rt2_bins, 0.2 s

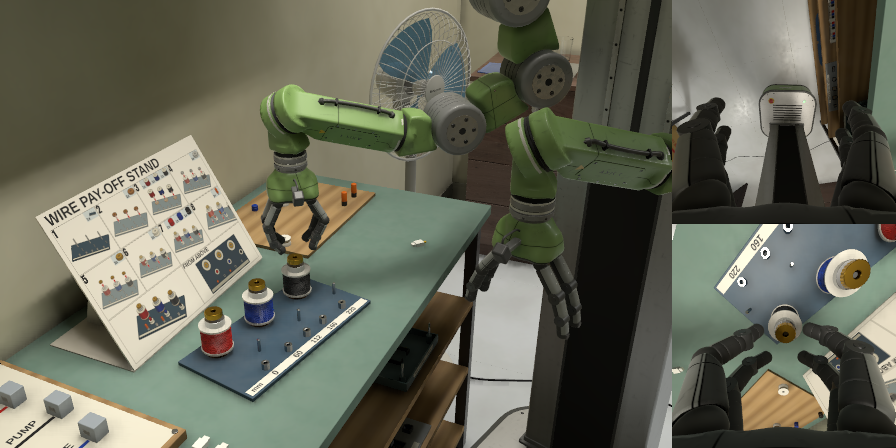R 399 -426 128, 0 0 -100, 82 -57 0, 43, tips 18 -30 146, 18 29 146, -18 24 145, -18 -23 146. L 388 35 171, 0 0 -100, 0 -100 0, 126, tips 18 74 147, 18 -74 147, -18 -74 147, -18 74 147. Base. Camera 1205 430 748, -65 -61 -45, -67 74 -3

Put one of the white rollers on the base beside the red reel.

0 109 106 119 128 128 155 168 128 128 128 128 128 128 128 129 129 128 128 128 128 128 128 128 128 128 0 128 128 128 128 128 128 128 128 128 128 128 128 128 128 128
